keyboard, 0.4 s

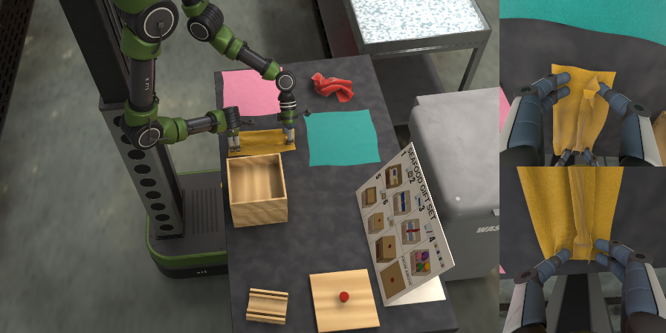R -162 1541 1206, 0 100 0, 9 0 -100, 36, tips 0 -27 145, 12 26 146, -12 26 146. L 46 1542 1228, 0 100 0, 9 0 -100, 36, tips 0 27 145, 12 -26 147, -12 -26 146. Base. Camera 1566, -5 81 58, 100 7 0

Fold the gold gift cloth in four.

R> r4 s1
